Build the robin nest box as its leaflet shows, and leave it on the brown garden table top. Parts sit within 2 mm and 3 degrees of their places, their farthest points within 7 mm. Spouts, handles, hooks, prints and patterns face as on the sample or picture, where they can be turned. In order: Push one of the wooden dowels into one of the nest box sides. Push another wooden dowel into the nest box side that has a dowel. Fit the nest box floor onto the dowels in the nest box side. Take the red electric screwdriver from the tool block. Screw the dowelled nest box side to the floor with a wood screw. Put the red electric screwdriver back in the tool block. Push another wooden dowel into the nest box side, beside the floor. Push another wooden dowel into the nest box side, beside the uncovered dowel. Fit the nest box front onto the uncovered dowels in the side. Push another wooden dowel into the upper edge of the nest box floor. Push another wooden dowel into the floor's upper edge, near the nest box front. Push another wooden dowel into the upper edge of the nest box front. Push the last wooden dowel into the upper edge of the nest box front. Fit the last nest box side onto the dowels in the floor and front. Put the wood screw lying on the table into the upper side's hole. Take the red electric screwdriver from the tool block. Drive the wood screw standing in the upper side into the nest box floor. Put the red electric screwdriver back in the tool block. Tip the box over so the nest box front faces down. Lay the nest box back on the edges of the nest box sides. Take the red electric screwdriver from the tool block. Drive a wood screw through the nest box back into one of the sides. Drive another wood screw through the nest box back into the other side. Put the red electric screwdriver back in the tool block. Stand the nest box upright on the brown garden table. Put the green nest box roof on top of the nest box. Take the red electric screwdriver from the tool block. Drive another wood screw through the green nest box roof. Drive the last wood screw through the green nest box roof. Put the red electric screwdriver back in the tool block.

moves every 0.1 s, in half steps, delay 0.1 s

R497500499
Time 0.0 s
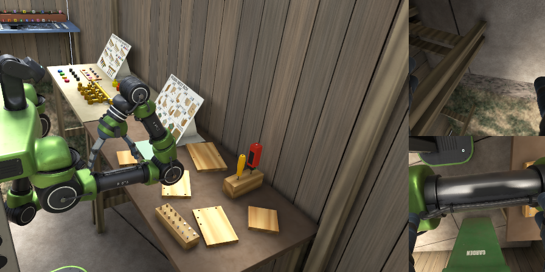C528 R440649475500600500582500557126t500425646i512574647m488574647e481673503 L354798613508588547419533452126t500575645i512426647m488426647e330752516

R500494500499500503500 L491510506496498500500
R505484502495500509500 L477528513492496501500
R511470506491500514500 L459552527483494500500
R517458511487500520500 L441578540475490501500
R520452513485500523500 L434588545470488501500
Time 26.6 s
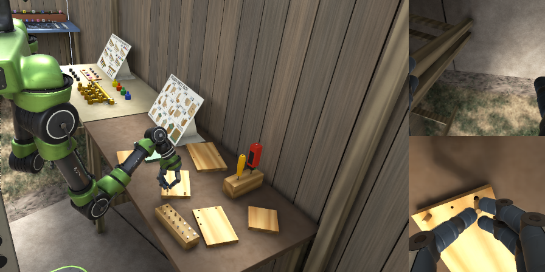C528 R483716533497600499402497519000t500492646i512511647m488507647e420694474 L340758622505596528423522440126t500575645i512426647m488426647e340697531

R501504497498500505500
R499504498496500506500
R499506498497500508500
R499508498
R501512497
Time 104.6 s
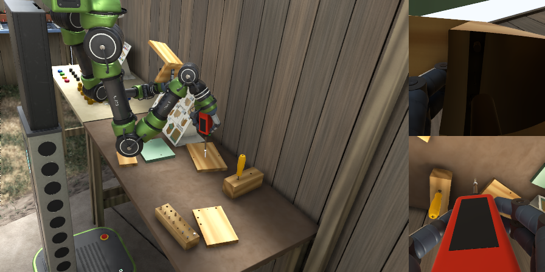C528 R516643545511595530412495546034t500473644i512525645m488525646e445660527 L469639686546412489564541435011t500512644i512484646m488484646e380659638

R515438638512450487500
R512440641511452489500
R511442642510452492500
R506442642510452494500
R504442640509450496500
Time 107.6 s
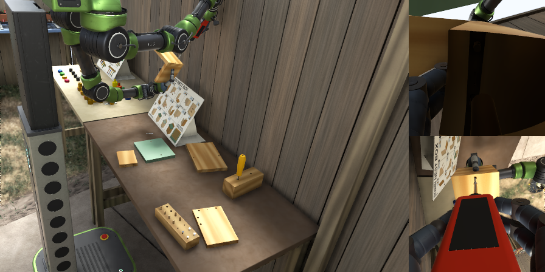C528 R496586683450586509439473425034t500473644i512525645m488525646e474579602 L468639687546412489564541435011t500512644i512484646m488484646e380659637

hold
hold
hold
hold
hold
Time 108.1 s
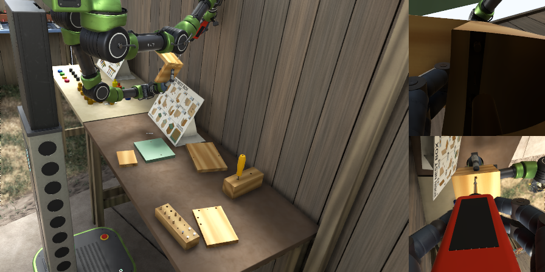C528 R496587683450586509439473425034t500473644i512525645m488525646e473580602 L468639687546412489564541435011t500512644i512484646m488484646e380659637

R498496490
hold
hold
hold
hold
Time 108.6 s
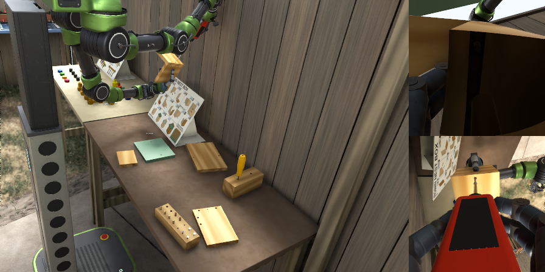C528 R496587682450586509439473425034t500473644i512525645m488525646e473580602 L468639687546412489564541435011t500512644i512484646m488484646e380659637

R493500494
R491504495501498497500
R488510496
R486512497
R486512497
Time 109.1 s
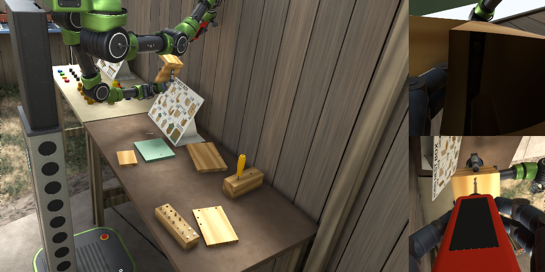C528 R495588683451587509440474425034t500473644i512525645m488525646e473582602 L468639687546412489564541435011t500512644i512484646m488484646e380659637

R488512496
R488514496
R488518496
R486520497
R486524497
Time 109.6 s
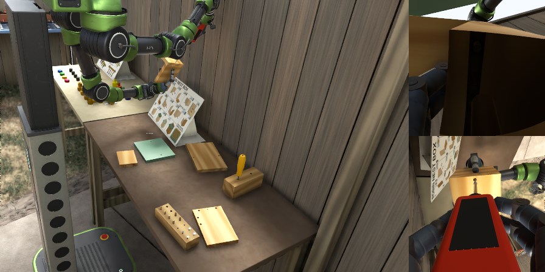C528 R493591683451587509440474425034t500473644i512525645m488525646e472585602 L468639687546412489564541435011t500512644i512484646m488484646e380659637

R484524498
R484524498
R482526498
R482528498
R482530498
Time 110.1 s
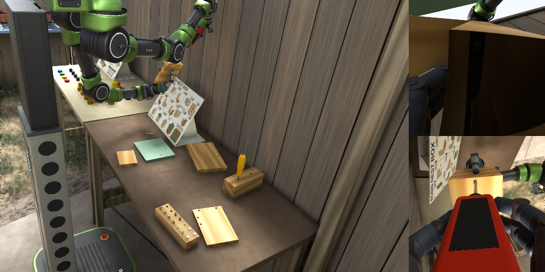C528 R491596683451587510439474425034t500473644i512525645m488525646e470590602 L468640687546412489564541435011t500512644i512484646m488484646e380659637

R480530497
hold
hold
hold
hold
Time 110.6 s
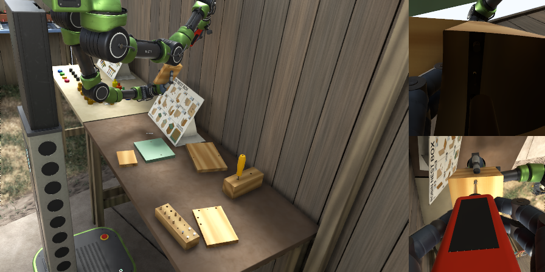C528 R490597683452587510439475424034t500473644i512525645m488525646e469592602 L467641687546412490563541434011t500512644i512484646m488484646e380659637

hold
hold
R486520497
R484522498
R484524498
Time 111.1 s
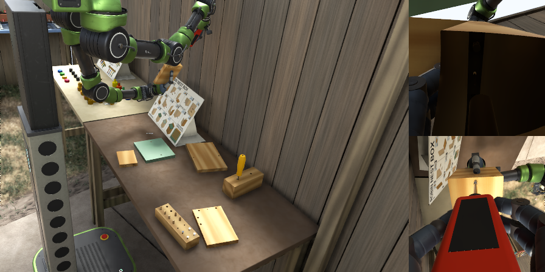C528 R490598683452587510439475424034t500473644i512525645m488525646e469593602 L467641687546412490563541434011t500512644i512484646m488484646e380659637

R484526498
R484526498
R484526498
hold
R481526497
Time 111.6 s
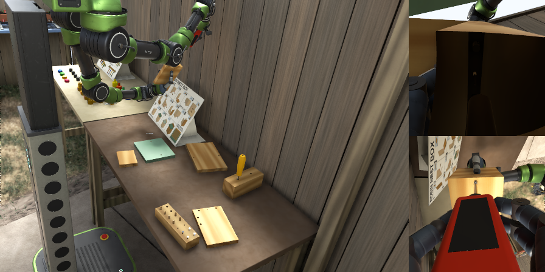C528 R489599684452587510440475424034t500473644i512525645m488525646e469593602 L467642687547412490563541434011t500512644i512484646m488485646e379659637

hold
R481526497
R482526498
R482526498
R482528498
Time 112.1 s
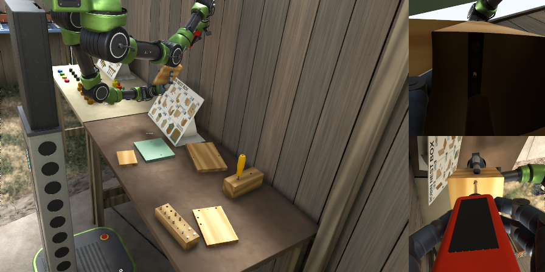C528 R489599684452587510440476424034t500473644i512525645m488525646e469594602 L467642687547412490563541434011t500512644i512484646m488485646e379659637

hold
L510470494506500498500
L510470494
hold
hold
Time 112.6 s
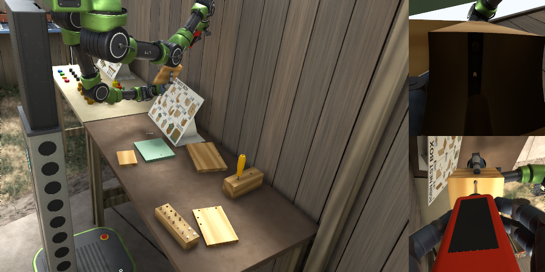C528 R489600684452587510440476424034t500473644i512525645m488525646e468594602 L467642687547412490563541434011t500512644i512483646m488485646e380659637

hold
R483526496
hold
R481528497
hold
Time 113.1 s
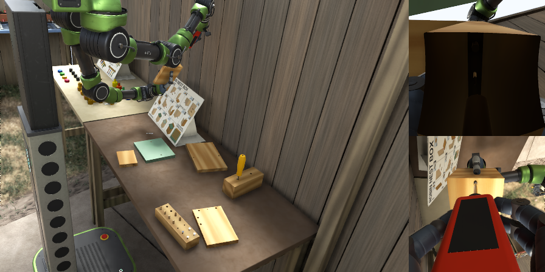C528 R489600684452587510440476424034t500473644i512525645m488525646e468595602 L467642687547412490563541434011t500512644i512483646m488485646e380659637

hold
R482528498
hold
hold
hold
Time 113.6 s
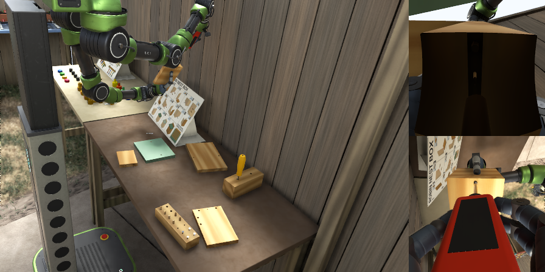C528 R488601684452587510440476424034t500473644i512525645m488525646e468595602 L467642687547412490563541434011t500512644i512483646m488485646e380659637

R481528497
hold
hold
hold
hold
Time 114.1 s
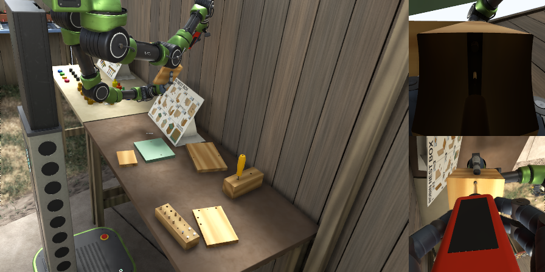C528 R488601684452587510440476424034t500473644i512525645m488525646e468596602 L467642687547412490563541434011t500512644i512483646m488485646e380659637

R482528498
hold
hold
hold
hold
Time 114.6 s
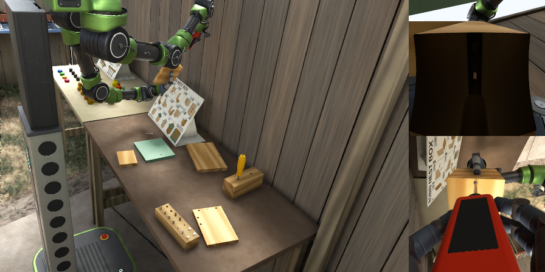C528 R488601684452587510440476424034t500473644i512525645m488525646e468596602 L467642687547412490563541433011t500512644i512483646m488485646e380659637

R481528497
hold
hold
hold
hold
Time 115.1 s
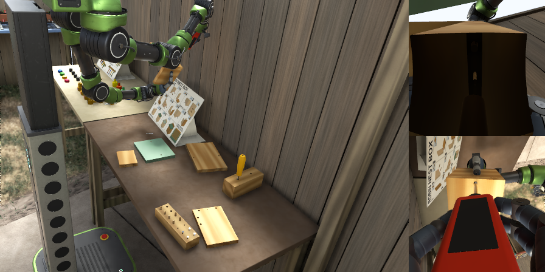C528 R488602684452587510440476424034t500473644i512525645m488525646e468596601 L467642687547412490563541433011t500512644i512483646m488485646e380659637

R481528497
R481528497497502503500
hold
hold
R484528498
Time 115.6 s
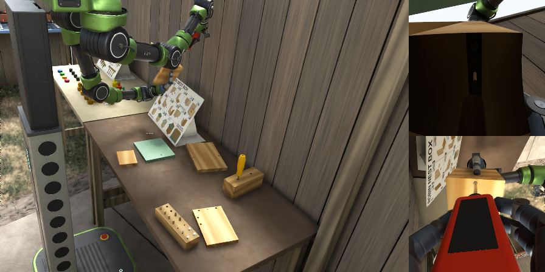C528 R487602684452587510440476423034t500473644i512525645m488525646e468597601 L467642687547412490563540433011t500512644i512483647m488485646e380659637

R482528498
hold
hold
R481528497
hold
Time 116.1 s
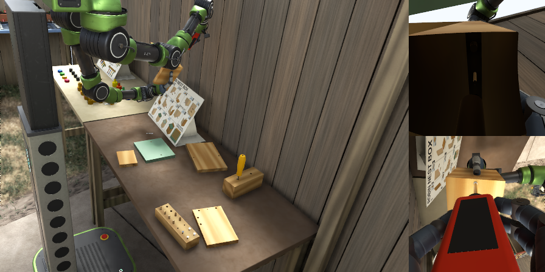C528 R487602684452587510440476423034t500473644i512525645m488525646e467597601 L467642687547412490562540433011t500512644i512483647m488485646e380659637

hold
hold
R482528498
hold
hold
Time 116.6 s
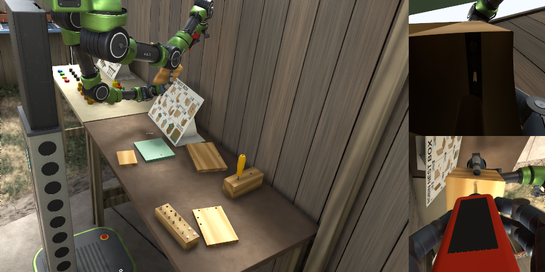C528 R487603684452587510441476423034t500473644i512525645m488525646e467597601 L467642687547412490562540433011t500512644i512482647m488485646e380659637

hold
hold
R483526496
R483528496
hold
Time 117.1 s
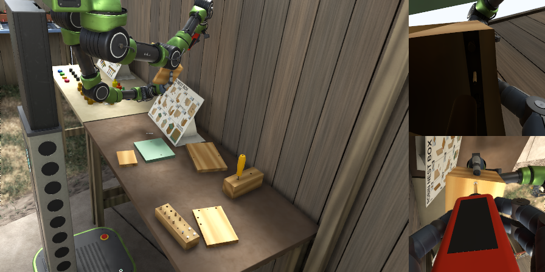C528 R487603684452587510441476423034t500473644i512525645m488525646e467597601 L467642687547412490562540433011t500512644i512482647m488486646e380659637

R481528497
hold
R481528497
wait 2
R490514495
R498498494495504504500
R512474493
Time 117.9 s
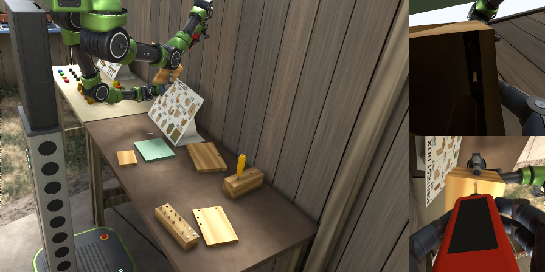C528 R487603684452587510441476423034t500473644i512525645m488525646e467598601 L467642687547412490562540433011t500512644i512482647m488486646e380659637

R524454490495506504500
R532438489495506504500
R536430488
R528440489498504501500
hold
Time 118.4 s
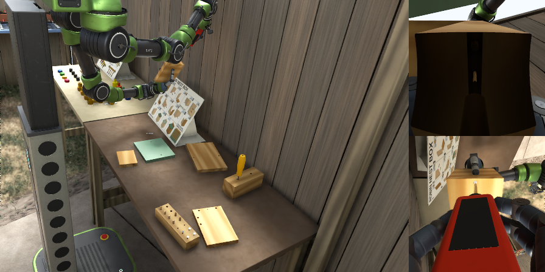C528 R491595683450586509440473425035t500473644i512525645m488525646e471589602 L469639687546412489563541434011t500512644i512483647m488485646e380659638

hold
hold
hold
L499496496
R501492491 L502496493501502502500
R506482478504500499500 L513498480501506508500
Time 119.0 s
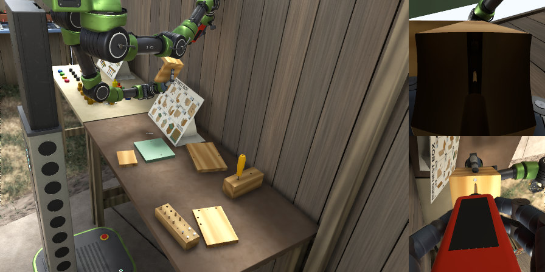C528 R494591683450586509439472426035t500473644i512525645m488525646e472585602 L468639687546412489564541435011t500512644i512483647m488485646e380659638

R515468462509500496500 L532502462500512515500
R527448438517502493500 L557508437498520527500
R536432417523502489500 L576512414497526536500
R545420401527502487500 L586516395498530544500
R547416396529502486500 L590518385498530550500
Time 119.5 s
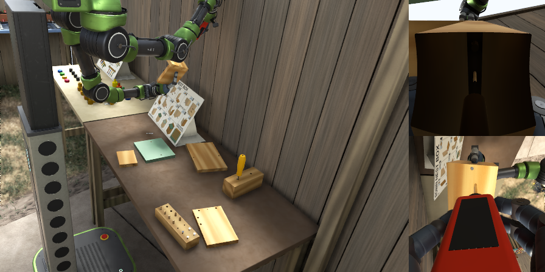C528 R497585677453587515438479425035t500473644i512525645m488525646e475589599 L476640680554417486553546429011t500512644i512483647m488485646e381659636

R542424404525502488500 L588520379499528552500
R534436418522500489500 L585522376500526554500
R525450439516500492500 L579524372498524555500
R518460454513500495500 L574526372499520556500
R512470465509500496500 L568526368499516556500
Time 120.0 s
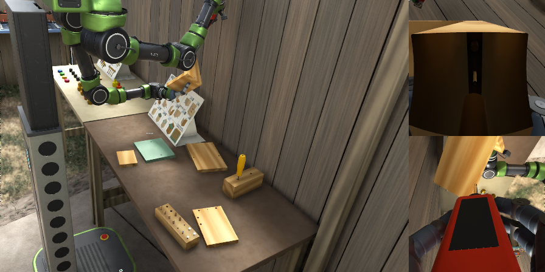C528 R506572660459586530436497423035t500473644i512525645m488525646e483593592 L494645658575438476521556420011t500512644i512483647m488485646e381660630

R507478474 L563526366499514558500
R505484479504500499500 L557526361498510561500
R502486484504500499500 L552526359497506563500
L546526355496500566500
L539524354494494567500
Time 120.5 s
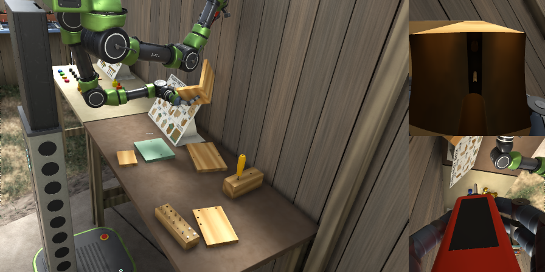C528 R508568656461585534436501423035t500473644i512525645m488525646e486593589 L508652632591470470491556418011t500512644i512483647m488485646e381661625

L529524355490486568500
L521522361486480568500
L513522368481474566500
L506522377476470565500
L497526387473468562500
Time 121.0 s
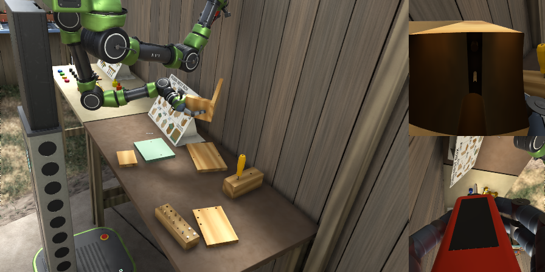C528 R508568655461585535436502423035t500473644i512525645m488525646e486593589 L515658606597511479476541412011t500512644i512483647m488485646e381661619

L491530394470466561500
L487536400469464557500
L484542403469462557500
L482548406468462556500
L479554407469462557500
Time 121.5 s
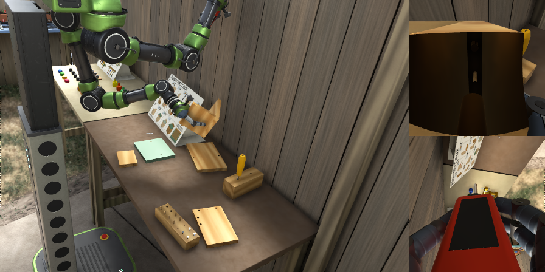C528 R508568655461585535436502423035t500473644i512525645m488525646e486593589 L515666586588547494487514402011t500512644i512483647m488485646e384660614

L478562410469460557500
L476566411471460557500
L475572413471458557500
L473574414473458556500
L472578417475458557500
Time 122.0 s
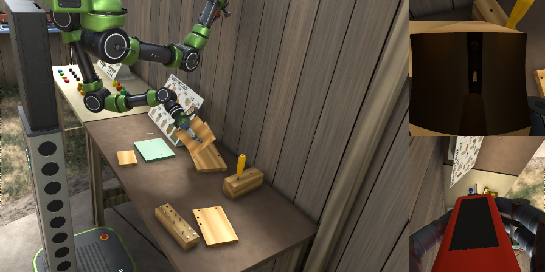C528 R508568655461585535436502423035t500473644i512525645m488525646e486593589 L511679569565576502512492401011t500512644i512483647m488485646e391658608

L469582420478456558500
L467582423480456557500
L464584426484454558500
L462584431486452557500
L460584436490452556500m500533481
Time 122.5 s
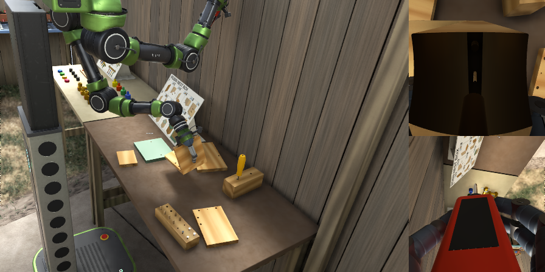C528 R509568655461585535436502423035t500473644i512525645m488525646e486593589 L506696554532595502544487411011t500512644i512483647m488485646e400654601

L464580452492460546500
L472576466495470532500
L483566483
L491554493499492509500
L493540498
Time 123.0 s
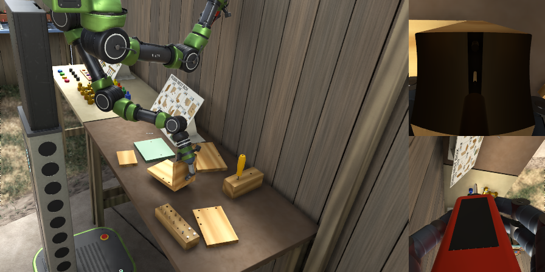C528 R509568655461585535436502423035t500473644i512525645m488525646e486593589 L500712544504600501567498426011t500512644i512483647m488485646e407649595

L496528500
L496518500
L497512499
hold
L498502501
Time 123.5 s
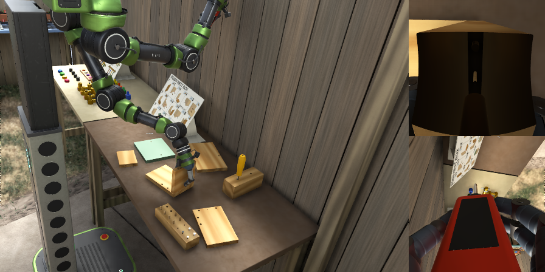C528 R509568655461585535436502423035t500473644i512525645m488525646e486593589 L499719544502600500568499427011t500512644i512483647m488485646e409648594

hold
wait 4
R496496501 L496496501
R493496505 L495496504
hold
hold
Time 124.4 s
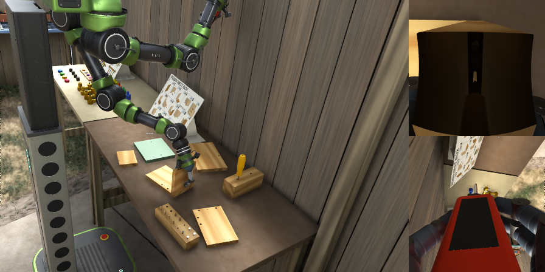C528 R509568655461585535436502423035t500473644i512525645m488525646e486593589 L499719544502600500568499427011t500512644i512483647m488485646e409648594

hold
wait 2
L498500501t500471481i500526488m500526486
Lt500489495i500509497m500509496
Lt500501500i500499500m500499500
Lt500502500i500498500m500498500
